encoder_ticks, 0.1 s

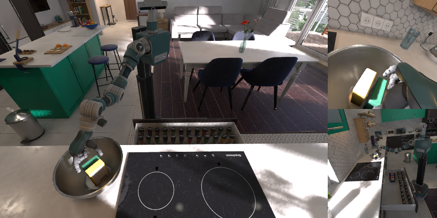R joints 26 51 30 66 10 -77 44, 459 -750 987, 26 -1 -97, 11 -99 4, 58, tips 15 -3 125, 15 97 126, 6 43 74, -10 40 66, -21 39 60. Torso joints 723. Camera 925 -764 1554, -55 54 -64, 71 71 -1
2346,2632,2386,2798,2159,1172,2553,58,15,-3,125,15,97,126,6,43,74,-10,40,66,-21,39,60,723

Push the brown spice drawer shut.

2323,2646,2383,2864,2153,1153,2574,65,15,-8,125,15,101,126,6,43,73,-10,40,66,-21,39,59,723
